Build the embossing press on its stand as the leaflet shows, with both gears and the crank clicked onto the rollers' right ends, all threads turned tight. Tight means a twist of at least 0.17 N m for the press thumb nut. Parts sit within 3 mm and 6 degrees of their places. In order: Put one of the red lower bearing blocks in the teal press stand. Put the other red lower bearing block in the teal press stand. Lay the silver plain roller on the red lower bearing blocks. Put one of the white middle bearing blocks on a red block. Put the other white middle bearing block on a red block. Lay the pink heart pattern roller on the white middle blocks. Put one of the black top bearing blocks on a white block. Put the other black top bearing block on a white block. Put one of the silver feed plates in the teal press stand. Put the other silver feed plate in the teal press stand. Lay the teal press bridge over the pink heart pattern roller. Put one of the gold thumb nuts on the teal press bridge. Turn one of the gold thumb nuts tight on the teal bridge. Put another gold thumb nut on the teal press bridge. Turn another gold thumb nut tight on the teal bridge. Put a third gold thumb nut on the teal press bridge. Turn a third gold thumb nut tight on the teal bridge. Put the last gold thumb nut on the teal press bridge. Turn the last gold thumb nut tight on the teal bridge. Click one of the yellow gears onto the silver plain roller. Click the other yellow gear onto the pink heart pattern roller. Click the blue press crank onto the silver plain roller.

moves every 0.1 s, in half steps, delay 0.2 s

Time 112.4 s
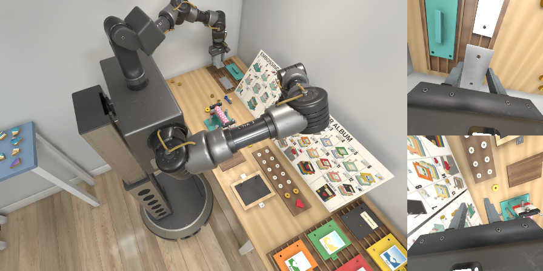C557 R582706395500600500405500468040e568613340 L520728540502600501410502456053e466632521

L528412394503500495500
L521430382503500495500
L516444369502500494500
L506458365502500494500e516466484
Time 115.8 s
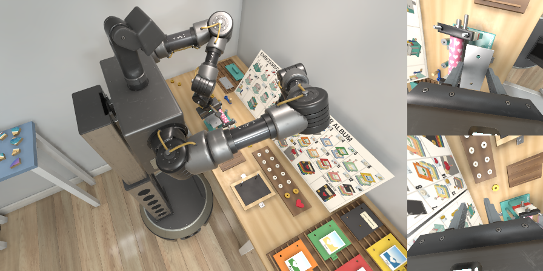C557 R582706395500600500405500468040e568613340 L508726420523597511413526458053e515622454

L500508500
L501514503
L504520505
L506522506
L505522503
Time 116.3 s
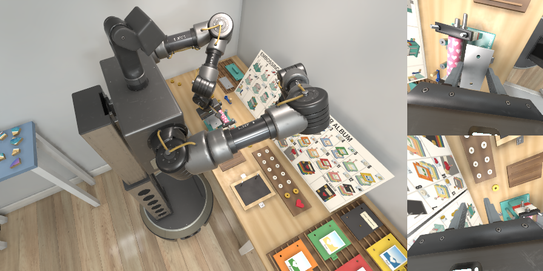C557 R582706395500600500405500468040e568613340 L509729421523597511413526458053e516625455

L502516501
L500512500
L500506500
L500504500
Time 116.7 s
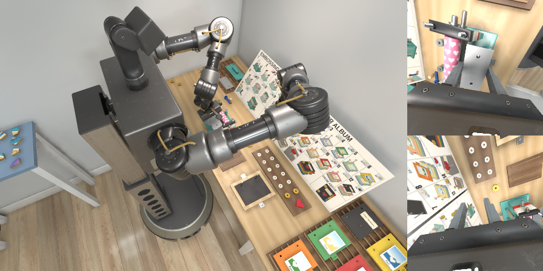C557 R582706395500600500405500468040e568613340 L509733421523597511413526458053e516629456

hold
hold
L498502499500500500510
L497502498500500500505
hold
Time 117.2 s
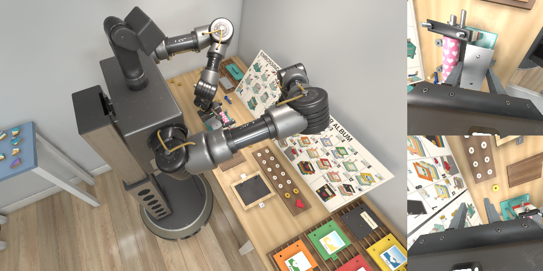C557 R582706395500600500405500468040e568613340 L509733421523597511413526458053e516629456

hold
hold
hold
hold
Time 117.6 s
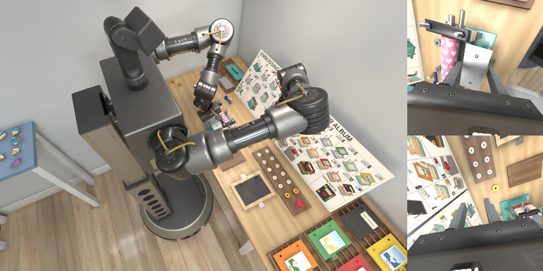C557 R582706395500600500405500468040e568613340 L509733421523597511413526458058e516630455

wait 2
L496486499
L492470497
L487446494
L484426494500498500500
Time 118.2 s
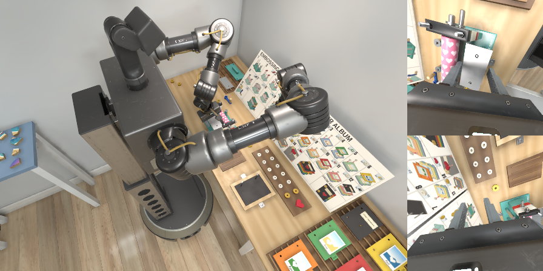C557 R582706395500600500405500468040e568613340 L508730421523597511413526458058e516627455

L493418514497490501500e476412522
L509426540493478500512e461418565
L524444569487454498500
L533460587482434498500
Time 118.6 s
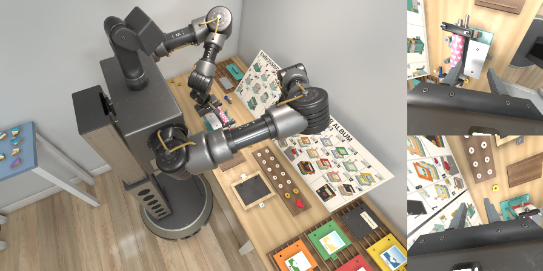C557 R582706395500600500405500468040e568613340 L507717422523597511415526454058e511611459

L537474595481420499500
L537482592481418499500
L535488588481418499500
L535492591482416498500e434506591
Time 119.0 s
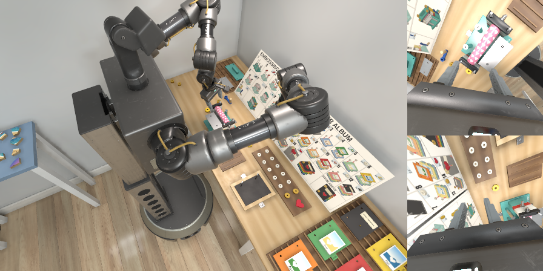C557 R582706396500600500405500468040e568613340 L513709439519598509446518418070e499606485

L531498593484416499500e439510577
L530502595486416500500e445514564
L529506594486416500500e449522558
L529508594487414501500e455522549
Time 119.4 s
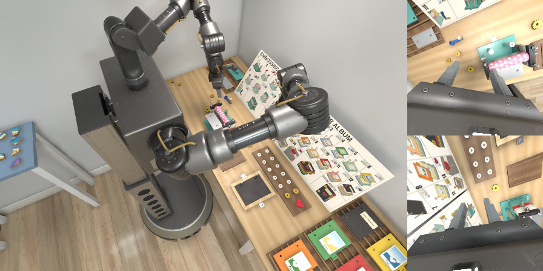C557 R582706395500600500405500468040e568613340 L521708460514599507510505401070e486608502

L524512593487414501500e461524541
L523514595489416502500
L520518595491416503500
L519522594491416503500
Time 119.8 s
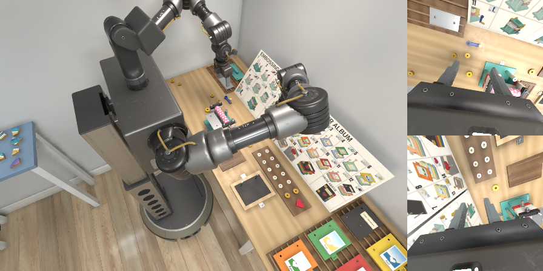C557 R582706395500600500405500468040e568613340 L526710480509599504565497424070e477613511

L516530590492416502500
L513534588493416503500
L509540588495414504500e499538509
L505548585495416504500e504540505
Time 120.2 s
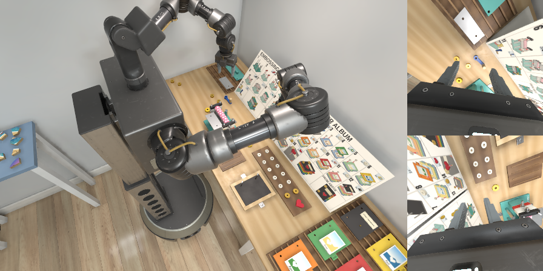C557 R582706395500600500405500468040e568613340 L529715496506600502594495467070e473621515

L504558577497422505500
L501566566498432503500
L499570548498450503500
L499564531499470502500
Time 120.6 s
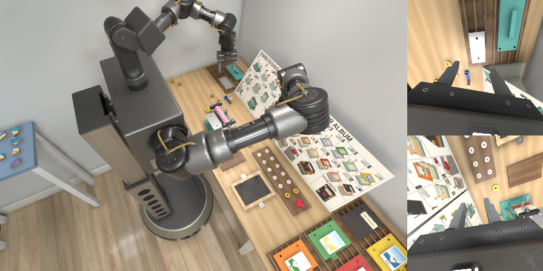C557 R582706395500600500405500468040e568613340 L530728515501600500595499530070e474631516

L500548514502486501500
L498532506
L500514500501500498500
hold
